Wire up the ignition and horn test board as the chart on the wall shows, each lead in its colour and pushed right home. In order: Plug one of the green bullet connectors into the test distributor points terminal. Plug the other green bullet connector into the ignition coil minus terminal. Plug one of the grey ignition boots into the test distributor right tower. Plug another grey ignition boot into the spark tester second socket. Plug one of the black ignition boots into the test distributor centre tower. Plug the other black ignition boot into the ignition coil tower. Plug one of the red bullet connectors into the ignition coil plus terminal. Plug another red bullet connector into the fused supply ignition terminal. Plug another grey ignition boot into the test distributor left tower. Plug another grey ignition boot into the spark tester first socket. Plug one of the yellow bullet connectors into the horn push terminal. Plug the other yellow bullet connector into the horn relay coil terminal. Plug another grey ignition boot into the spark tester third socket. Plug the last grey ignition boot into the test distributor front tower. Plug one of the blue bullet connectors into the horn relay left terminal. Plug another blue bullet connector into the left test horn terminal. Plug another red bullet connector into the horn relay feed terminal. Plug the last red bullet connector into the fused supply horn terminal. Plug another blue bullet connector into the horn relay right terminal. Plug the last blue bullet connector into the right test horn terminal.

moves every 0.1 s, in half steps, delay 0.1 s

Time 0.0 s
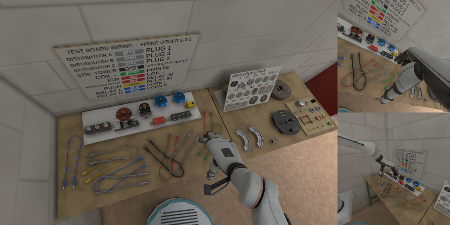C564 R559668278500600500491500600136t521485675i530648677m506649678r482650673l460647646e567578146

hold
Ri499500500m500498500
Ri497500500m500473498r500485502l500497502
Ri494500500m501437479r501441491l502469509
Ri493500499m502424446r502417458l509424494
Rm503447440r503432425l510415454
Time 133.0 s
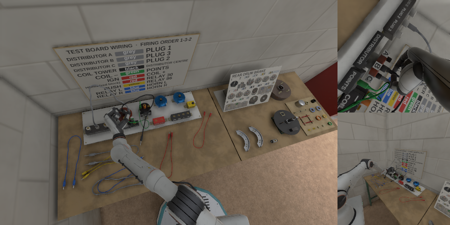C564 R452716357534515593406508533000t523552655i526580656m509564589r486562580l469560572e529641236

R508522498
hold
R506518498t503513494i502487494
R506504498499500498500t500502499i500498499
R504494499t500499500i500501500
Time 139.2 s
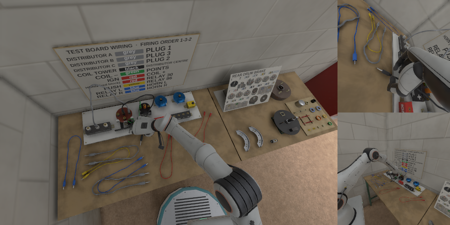C564 R483737325498599513401497510011t524544655i525590657m509562605r486557594l470555585e560614246

R499506490510508499500
R499506490510508497500
R499506490508506498500
R500508492506504498500
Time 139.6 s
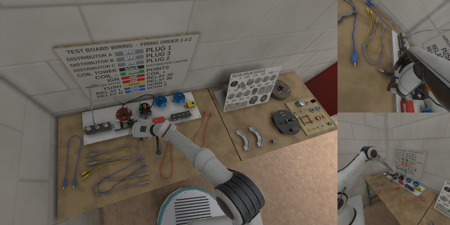C564 R482738323500598520401497516011t524544655i525590657m509562605r486557594l470555585e559611243

R503510495504504499500
R501508498
R501510498502500501500
R501510498
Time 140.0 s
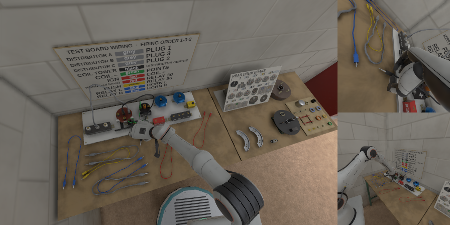C564 R482741323501598522402497518011t524544655i525590657m509562605r486557594l470555585e558611242

R503510497
R502506499
hold
hold
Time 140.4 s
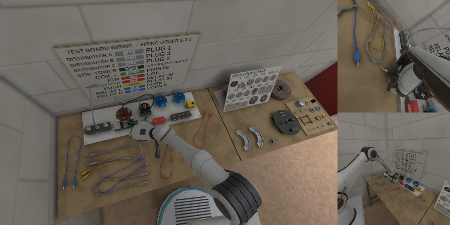C564 R482743323501597523402497518011t524544655i525590657m509562605r486557594l470555585e558612243

hold
Rt500505500i500496500
R501498498t500506500i500495500
Ri500495500
Ri500495500
Rt500502500i500495500
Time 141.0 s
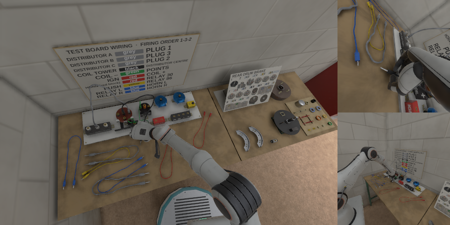C564 R482743322501597523402496518004t524549655i525586657m509562605r486557594l470555585e558612243

Rt500502500i501495500
Rt500503500i501494500
Rt500501499i500498499
Rt501505496i501495496m500500497r500501497l500500497
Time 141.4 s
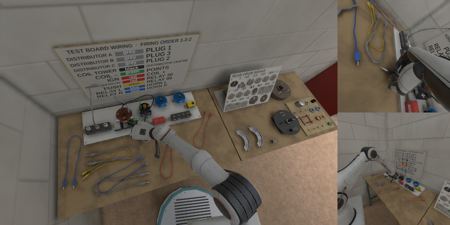C564 R482743322501597523402496518000t524550655i526581658m509562605r486557594l470555585e558612243

Rt502510495i502491494m500499495r500500496l501500496
Rt502511494i502490494r500500496
Rt502511495i502489495m500500495r500500496l501501496
Rt501511496m500500495r500500496
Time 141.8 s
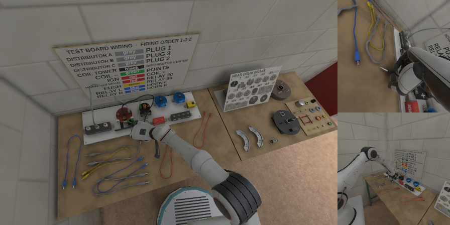C564 R482743322501597523402496518000t525552654i526580656m509561601r486557590l470555581e558612243

Rr500501496l501501497
Rt501511495m500500496r500501496l500501497
Rm500500496r500501496l500501497
Rt501510496i501490495
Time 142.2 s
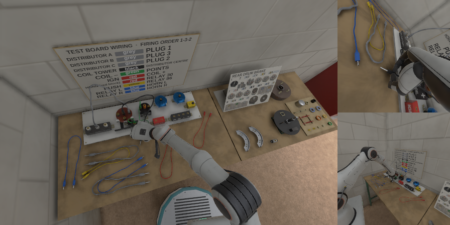C564 R482743322501597523402496518000t525552654i526580657m509561595r486558585l470557577e558612243

Rt500504498i500496498m500500501r499500500l501500500
Rt500499500i501500500m500500503r500500502l500499502
Ri500501500
Rt500498500i500502500
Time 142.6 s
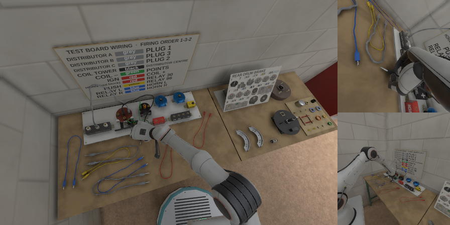C564 R482743322501597523402496518000t524551654i526580657m509561594r486558584l470557576e558612243

Rt500498500i500502500l501500500
Rt500496500i500504500
Rt500495500i499506500m500500504r500500503l500500502
Rt500497500m500500507r500499506l500499505
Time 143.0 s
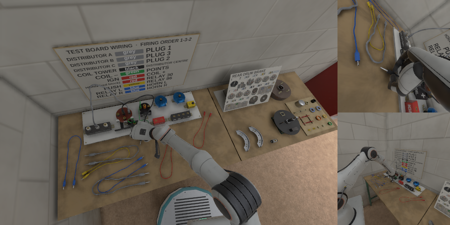C564 R482743322501597523402496518003t524548654i526583657m509561596r486558585l470557577e558612243

Rm499500507r499499506l500499505
Rm499501505r499500503l501499504
Rr500500503
Rm500501502r500500502l501500502
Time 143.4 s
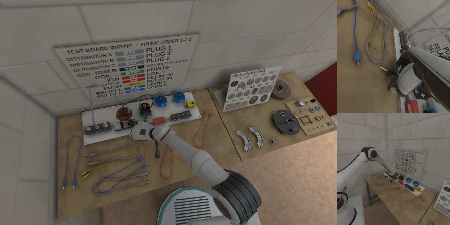C564 R482743322501597523402496518009t524545654i525589657m509561603r486557591l470556583e558612243

hold
Rl500500501
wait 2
R502500499
R502502499
hold
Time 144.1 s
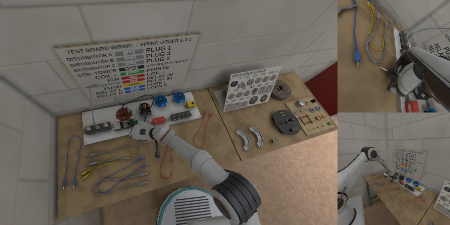C564 R482744323501597523402496518009t524545654i525589657m509562605r486557593l470555584e558612243

R502500499
hold
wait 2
Rt500504500i500495499
Rt500505500i500494499
